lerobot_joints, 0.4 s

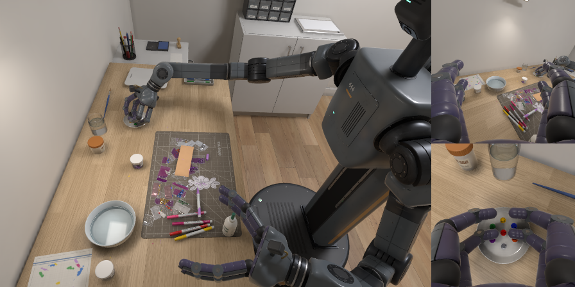R joints 48 34 -34 50 -110 54 -128, 885 -299 20, 57 32 -76, 49 -87 0, 19, tips 22 -19 156, 22 19 156, -22 19 155, -22 -18 155. L joints -14 17 37 124 -90 60 -135, 576 342 303, 87 -49 -7, -48 -87 10, 151, tips 22 88 176, 22 -88 176, -22 -88 176, -22 88 176. Torso joints 550. Camera 624 567 834, -11 -66 -74, -99 6 10
{"right_j1.pos": 48.1, "right_j2.pos": 34.4, "right_j3.pos": -33.5, "right_j4.pos": 50.3, "right_j5.pos": -109.6, "right_j6.pos": 53.6, "right_j7.pos": -128.0, "right_grip.pos": 13, "right_thumb_x.pos": 22.1, "right_thumb_y.pos": -19.4, "right_thumb_z.pos": 156.1, "right_index_x.pos": 22.1, "right_index_y.pos": 19.2, "right_index_z.pos": 155.7, "right_middle_x.pos": -22.1, "right_middle_y.pos": 18.7, "right_middle_z.pos": 155.4, "right_ring_x.pos": -22.1, "right_ring_y.pos": -18.3, "right_ring_z.pos": 155.3, "left_j1.pos": -13.7, "left_j2.pos": 16.8, "left_j3.pos": 37.5, "left_j4.pos": 123.7, "left_j5.pos": -90.5, "left_j6.pos": 59.8, "left_j7.pos": -135.4, "left_grip.pos": 100, "left_thumb_x.pos": 22.1, "left_thumb_y.pos": 87.6, "left_thumb_z.pos": 175.9, "left_index_x.pos": 22.1, "left_index_y.pos": -87.7, "left_index_z.pos": 175.8, "left_middle_x.pos": -22.1, "left_middle_y.pos": -87.7, "left_middle_z.pos": 175.8, "left_ring_x.pos": -22.1, "left_ring_y.pos": 87.7, "left_ring_z.pos": 175.8, "t1.pos": 549.9}

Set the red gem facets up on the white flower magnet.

{"right_j1.pos": 47.9, "right_j2.pos": 34.3, "right_j3.pos": -33.5, "right_j4.pos": 50.2, "right_j5.pos": -109.5, "right_j6.pos": 53.4, "right_j7.pos": -128.2, "right_grip.pos": 2, "right_thumb_x.pos": 22.1, "right_thumb_y.pos": -11.3, "right_thumb_z.pos": 156.1, "right_index_x.pos": 22.1, "right_index_y.pos": 10.2, "right_index_z.pos": 155.5, "right_middle_x.pos": -22.1, "right_middle_y.pos": 11.1, "right_middle_z.pos": 155.9, "right_ring_x.pos": -22.1, "right_ring_y.pos": -10.6, "right_ring_z.pos": 155.9, "left_j1.pos": -13.6, "left_j2.pos": 16.8, "left_j3.pos": 37.4, "left_j4.pos": 123.7, "left_j5.pos": -90.5, "left_j6.pos": 59.8, "left_j7.pos": -135.3, "left_grip.pos": 100, "left_thumb_x.pos": 22.1, "left_thumb_y.pos": 87.6, "left_thumb_z.pos": 175.9, "left_index_x.pos": 22.1, "left_index_y.pos": -87.7, "left_index_z.pos": 175.8, "left_middle_x.pos": -22.1, "left_middle_y.pos": -87.7, "left_middle_z.pos": 175.8, "left_ring_x.pos": -22.1, "left_ring_y.pos": 87.7, "left_ring_z.pos": 175.8, "t1.pos": 549.7}
